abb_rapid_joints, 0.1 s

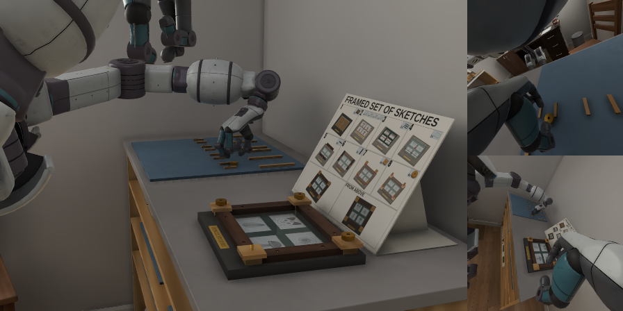R joints 140 98 -44 120 132 -103 -4, 342 -444 384, 0 0 -100, 71 71 0, 16, tips 24 32 133, 26 84 135, 8 55 93. L joints 133 41 -101 67 126 -113 -130, 774 323 36, -2 -1 -100, 94 34 -2, 22, tips 24 -29 133, 25 -88 135, 9 -54 92. Torso joints 282. Base. Camera 167 -1109 427, 38 89 -24, 92 -39 0
T_ROB_R: MoveAbsJ [140.1,98.1,-44.3,119.9,132.0,-103.0,-3.7], vmax, fine, tool0;
T_ROB_R: g_MoveTo 16.2;
T_ROB_R: Set_thumb [24.1,32.4,132.8];
T_ROB_R: Set_index [25.6,83.5,134.7];
T_ROB_R: Set_middle [8.5,54.6,92.8];
T_ROB_L: MoveAbsJ [133.2,41.1,-101.0,67.2,125.6,-112.5,-130.3], vmax, fine, tool0;
T_ROB_L: g_MoveTo 21.5;
T_ROB_L: Set_thumb [24.1,-29.0,133.3];
T_ROB_L: Set_index [25.1,-87.6,135.2];
T_ROB_L: Set_middle [8.8,-54.2,92.4];
Set_torso [282.0];
Set_base [0.0,0.0,0.0];

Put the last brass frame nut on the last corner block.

T_ROB_R: g_MoveTo 16.4;
T_ROB_R: Set_thumb [24.1,32.2,132.8];
T_ROB_L: MoveAbsJ [131.9,41.4,-100.8,67.4,124.7,-111.7,-130.7], vmax, fine, tool0;
T_ROB_L: g_MoveTo 21.7;
T_ROB_L: Set_index [24.8,-87.2,135.1];
T_ROB_L: Set_middle [8.8,-54.0,92.2];
Set_base [0.0,-0.1,0.0];
